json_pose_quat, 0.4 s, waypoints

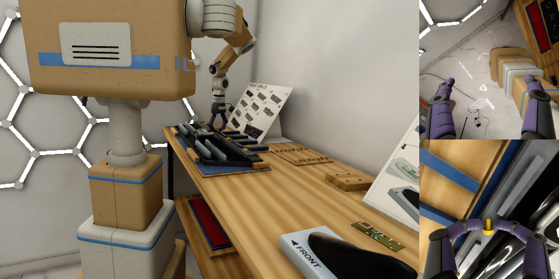R 458 -235 37, 0 0 -100, -85 53 0, 22, tips 0 -20 130, 0 19 131. L 255 257 171, 0 0 -100, 0 -100 0, 126, tips 0 75 146, 0 -74 147. Base. Camera -697 -392 328, 95 16 -27, 18 -98 3
{"right": {"position": [0.458, -0.235, 0.037], "rotation": [0.002, 0.483, -0.876, 0.001], "gripper": 0.022, "thumb": [0.000, -0.020, 0.130], "index": [0.000, 0.019, 0.131]}, "left": {"position": [0.255, 0.257, 0.171], "rotation": [0.000, -1.000, 0.000, 0.001], "gripper": 0.126, "thumb": [0.000, 0.075, 0.146], "index": [0.000, -0.074, 0.147]}, "base": [0.000, 0.000, 0.000]}

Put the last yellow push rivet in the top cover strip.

{"right": {"gripper": 0.009, "thumb": [0.000, -0.013, 0.130], "index": [0.000, 0.012, 0.131]}, "left": {"position": [0.255, 0.258, 0.171]}, "base": [0.000, 0.000, -0.001]}
